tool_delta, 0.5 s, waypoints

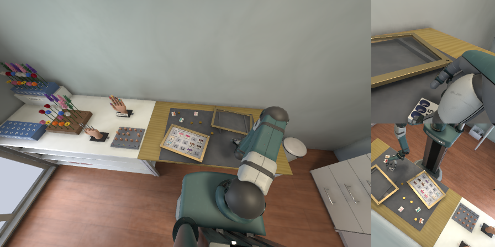R 424 918 459, -14 81 58, 92 -11 37, 33, tips 15 13 125, 15 80 125, 6 43 74. Base. Camera 967, 0 83 56, 100 0 0

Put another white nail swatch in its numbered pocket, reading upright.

R506499499504434405501t500500500i500501500m500500500 B500500500
